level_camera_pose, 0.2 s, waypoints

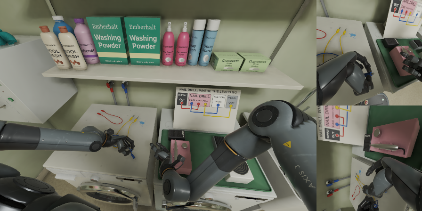R -16 545 313, -68 -2 74, 45 78 43, 17, tips 17 23 123, 26 69 125, 6 44 75, -13 40 67. L -141 597 309, 63 64 -44, -15 -45 -88, 0, tips 16 -34 107, 25 -55 109, 6 -45 63, -14 -42 57. Base. Camera 702, 0 66 75, 100 0 0
R496636328432498574545578543017t500500500i500500500m500500500r500500500 L465649327563564456485455412000t500500500i500500500m500500500r500500500 B500500500

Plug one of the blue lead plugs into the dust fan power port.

Ri499500500m500500498r500500499 L470639327579539452485436424000t502493498i499507496r500501500
